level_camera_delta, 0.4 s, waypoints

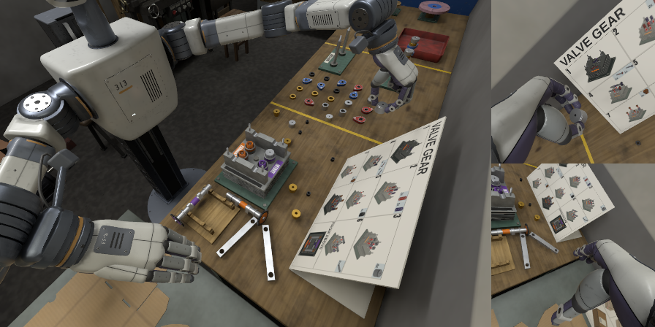R -170 405 112, 0 100 0, 100 0 6, 96, tips 15 -12 123, 21 106 124, 4 106 125, -13 107 122, -28 104 102. L 331 417 486, 0 100 0, -80 0 61, 20, tips 15 -29 124, 24 -64 125, 7 -64 125, -10 -42 58, -22 -41 53. Camera 657, -5 80 60, 100 6 0

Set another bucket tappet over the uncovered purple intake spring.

R500500500t500500500i500500500r500500500l500500500 L401499476500500500485t500493498i499503499m500504499r500500499l500499499
